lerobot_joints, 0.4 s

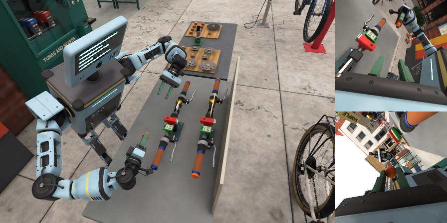R joints 99 41 -75 90 -15 63 29, 480 -45 243, -36 93 0, -42 -16 -89, 29. L joints 145 84 -106 127 -37 54 -12, 387 215 278, 9 -86 -50, -70 -41 58, 40. Torso joints 388. Base. Camera 939 -387 987, -46 52 -72, 79 61 -6
{"right_j1.pos": 99.1, "right_j2.pos": 40.6, "right_j3.pos": -74.9, "right_j4.pos": 90.5, "right_j5.pos": -15.3, "right_j6.pos": 63.5, "right_j7.pos": 29.2, "right_grip.pos": 27, "left_j1.pos": 145.1, "left_j2.pos": 84.5, "left_j3.pos": -105.8, "left_j4.pos": 127.2, "left_j5.pos": -36.6, "left_j6.pos": 54.1, "left_j7.pos": -11.6, "left_grip.pos": 36, "t1.pos": 388.1, "forward.pos": 0.0, "left.pos": 0.0, "turn_left.pos": 0.0}

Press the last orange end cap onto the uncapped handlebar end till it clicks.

{"right_j1.pos": 97.8, "right_j2.pos": 42.0, "right_j3.pos": -75.9, "right_j4.pos": 75.4, "right_j5.pos": -13.6, "right_j6.pos": 79.0, "right_j7.pos": 24.1, "right_grip.pos": 0, "left_j1.pos": 148.9, "left_j2.pos": 95.1, "left_j3.pos": -101.0, "left_j4.pos": 123.2, "left_j5.pos": -44.6, "left_j6.pos": 72.2, "left_j7.pos": -9.4, "left_grip.pos": 36, "t1.pos": 387.7, "forward.pos": 0.0, "left.pos": 0.0, "turn_left.pos": 0.0}
